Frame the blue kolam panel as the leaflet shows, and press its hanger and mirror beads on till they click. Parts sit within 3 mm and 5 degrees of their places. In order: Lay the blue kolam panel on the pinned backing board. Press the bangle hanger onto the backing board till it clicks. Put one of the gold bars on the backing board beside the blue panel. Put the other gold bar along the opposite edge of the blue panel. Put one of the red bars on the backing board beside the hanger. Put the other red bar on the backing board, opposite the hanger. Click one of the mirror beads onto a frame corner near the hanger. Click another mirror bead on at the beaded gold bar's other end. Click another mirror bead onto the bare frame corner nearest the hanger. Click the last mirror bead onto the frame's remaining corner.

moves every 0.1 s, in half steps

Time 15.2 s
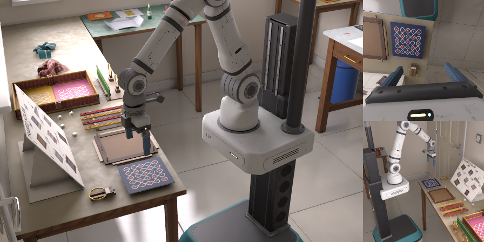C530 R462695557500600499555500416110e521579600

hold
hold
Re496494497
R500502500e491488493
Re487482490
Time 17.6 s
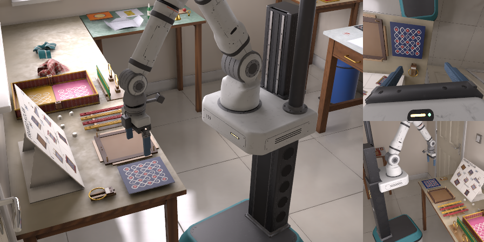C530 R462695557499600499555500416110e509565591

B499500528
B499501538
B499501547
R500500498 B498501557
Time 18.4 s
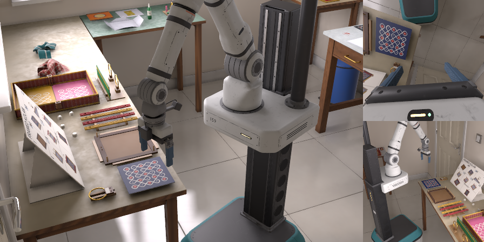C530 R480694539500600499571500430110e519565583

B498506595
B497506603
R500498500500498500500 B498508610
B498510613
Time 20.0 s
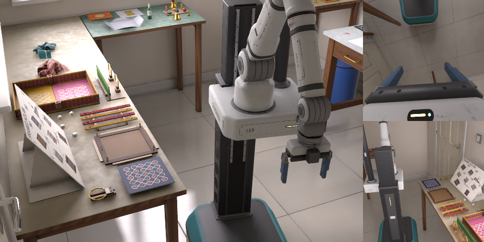C530 R590695512500600500598500520110e574565570

B496527578
B497532563
B494530558
B494530557
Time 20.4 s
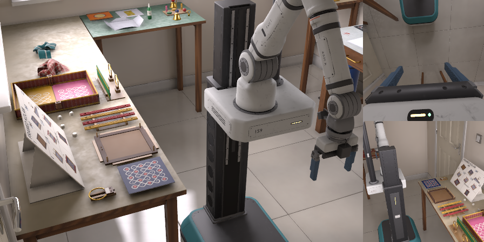C530 R609695518500600500593500537110e584565572

R492496503499502498500 B495533552
B495534548
B495533545
B498534541
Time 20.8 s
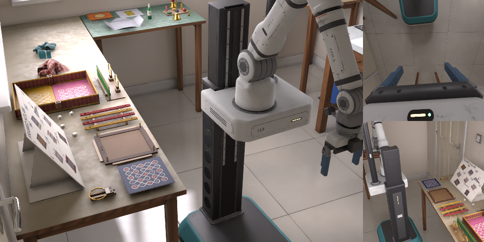C530 R617694524501600500590499544110e588565575

B500535532
hold
hold
R496498501
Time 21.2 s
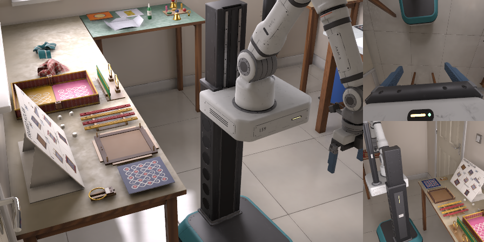C530 R622694527501600500588499548110e591564577

hold
hold
hold
hold
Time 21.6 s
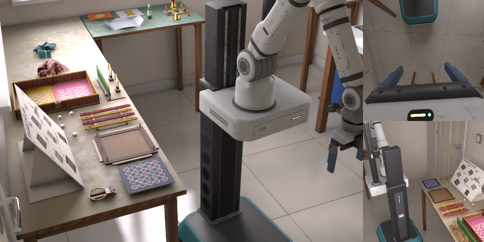C530 R622695527501600500588499548110e591564577

hold
hold
B499500499
B496500495
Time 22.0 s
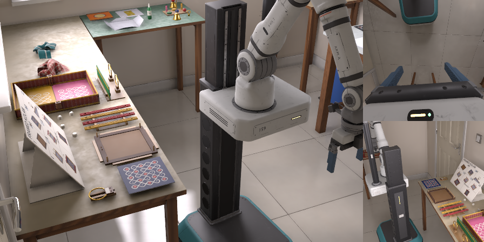C530 R622695528501600500587500549110e590564578

B491501484
B484502471
B475502465
R497498503 B467501464
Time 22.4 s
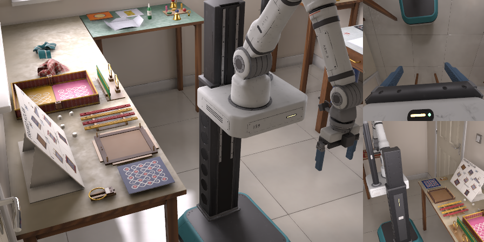C530 R612695531501600500590499543110e584565583

R499498502 B460499459
B454499447
B449499437
R498500501 B445499428
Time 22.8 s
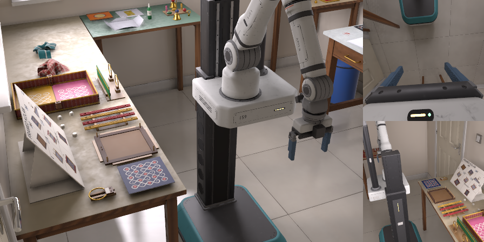C530 R594695544501600499594499534110e572564598

B443500420
B442501412
B441502407
B443502404
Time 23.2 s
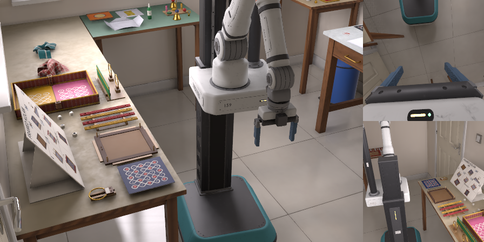C530 R571695562501600499598499520110e557565619

B446503404
R499500498 B449504405
B453505410
B458505420
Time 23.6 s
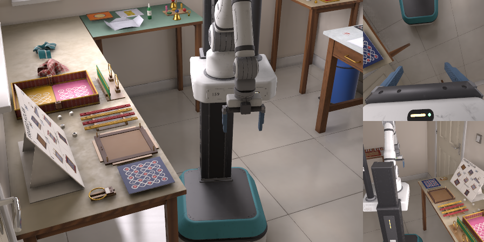C530 R548694581501600499600499503110e543564640

B465504430
R502500499 B472505441
B478505453
B486505466
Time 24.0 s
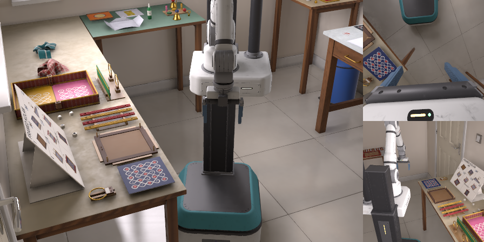C530 R533694594501600499600499490110e536564652

R503502500
R503502497
hold
hold
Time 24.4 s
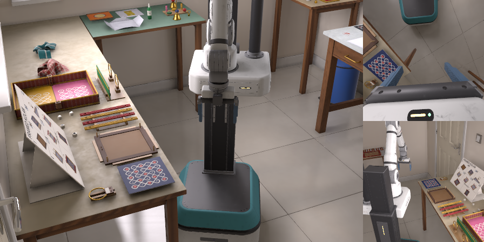C530 R530695595500600499599500488110e534564654

hold
hold
hold
R495508506504500504460 B500500500
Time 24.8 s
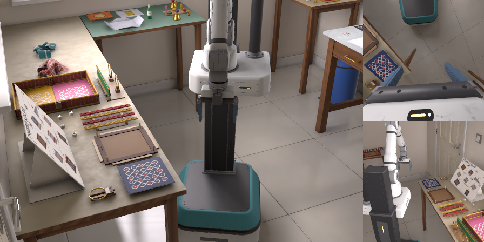C530 R530695595500600499599500487110e534564654

R488518516509498508460
R476534529519498515460
R461548540525496523500
R444556547531494534500
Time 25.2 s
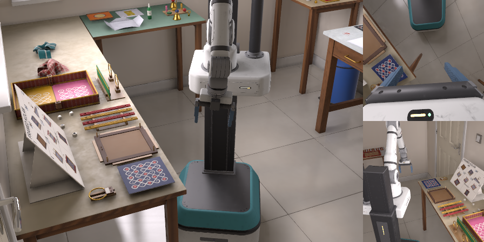C530 R525701600490599511599511490110e534568648

R433558547532492542500
R424554539529490548460
R421548528524488551460
R420542514517484553460
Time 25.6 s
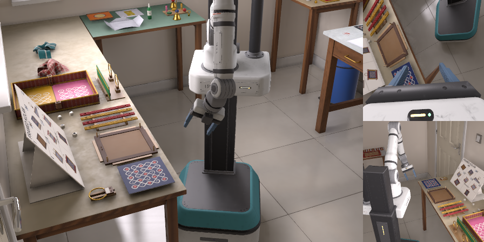C530 R509713609458586529590544502078e535580633

R422536500508480553460
R430534482501474552460
R439534466494470548460
R451536450487466545500
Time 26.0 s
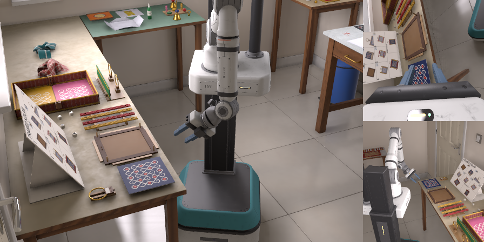C530 R494721606426563521567573516042e537595621

R465538441482462541500
R483542433476458532500
R498544431473456524500
R511544437474458514500
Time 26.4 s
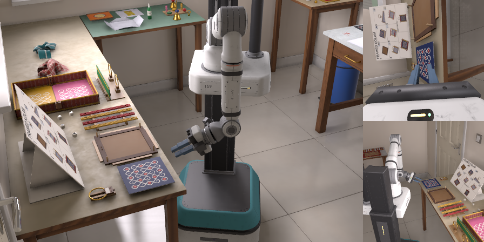C530 R489729592411544489542589518020e541612612

R519542447476464508500
R518530462483474504500
R513518477490484502500
R507508490494492500500
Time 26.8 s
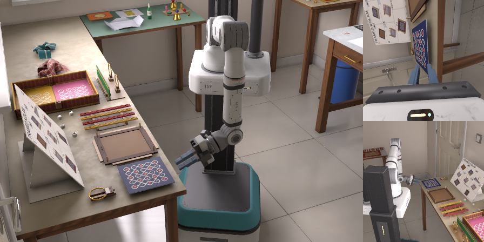C530 R493736584414538467535593514020e543622608

R501504499499496499500
hold
hold
hold
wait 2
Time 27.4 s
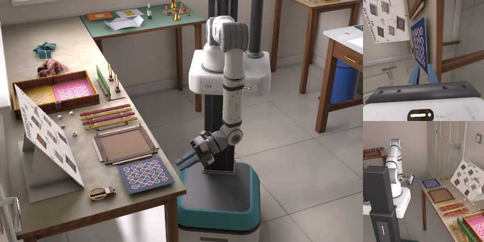C530 R493736583414538465535593514020e542622608

R496502499497500506500
R490506496495502512500
R483512492492502520500
R477516490488502525500
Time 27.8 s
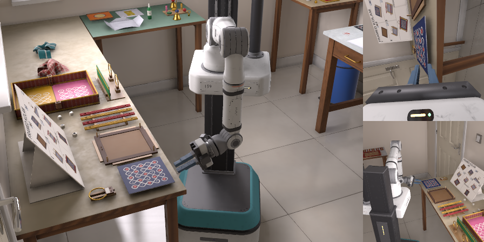C530 R491738583411530465528595511020e542628607

R480516492488500525500
R486514495492500520500
R494512497
R497508500499500504500
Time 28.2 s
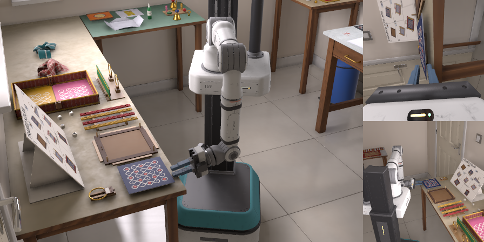C530 R488741581408515464514599505020e541640605

R499504499
hold
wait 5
R497504500
R496504499
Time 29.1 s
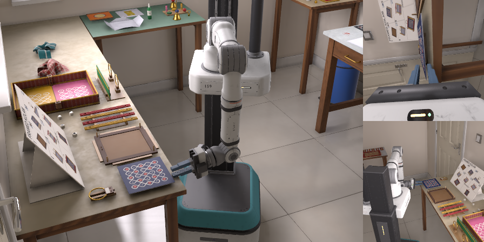C530 R488741581408514464513599505019e541641605

R491504498
R487504496
R481504494
R480504492
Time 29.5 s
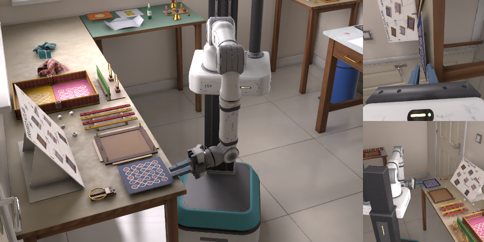C530 R486741580408514463513599505019e539641604

R481504494
R483504495
R481504494
hold
R483500495499500501500
